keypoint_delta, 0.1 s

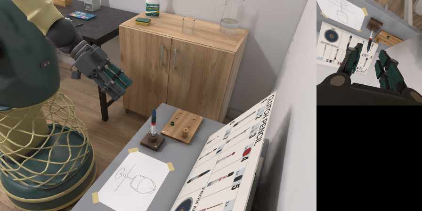R -98 435 637, 74 63 -23, 30 0 96, 44. Base. Camera 642, 3 62 79, 100 -4 0

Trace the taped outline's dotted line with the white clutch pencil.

done
